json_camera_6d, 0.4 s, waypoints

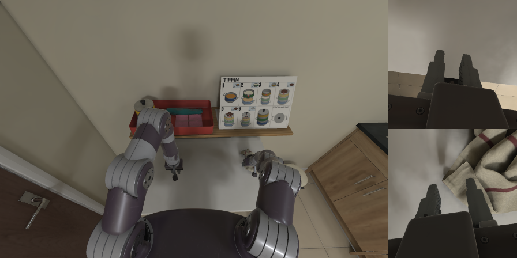R 385 260 1061, -3 39 92, 99 -9 7, 37. L -105 255 865, 1 62 78, 100 -1 -1, 23. Base. Head 0 48. Camera 1013, 0 -67 -74
{"right": {"position": [0.385, 0.260, 1.061], "rotation": [-0.106, -0.915, 0.389, 0.994, -0.087, 0.067], "gripper": 0.037}, "left": {"position": [-0.105, 0.255, 0.865], "rotation": [-0.002, -0.782, 0.623, 1.000, -0.010, -0.011], "gripper": 0.023}, "base": [0.000, 0.000, 0.000], "head": [-0.001, 0.838]}

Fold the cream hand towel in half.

{"right": {"position": [0.381, 0.277, 1.077], "rotation": [-0.193, -0.898, 0.395, 0.980, -0.153, 0.131], "gripper": 0.037}, "left": {"position": [-0.105, 0.255, 0.865], "rotation": [-0.002, -0.782, 0.623, 1.000, -0.010, -0.011], "gripper": 0.023}, "base": [0.000, 0.000, 0.000], "head": [-0.002, 0.838]}
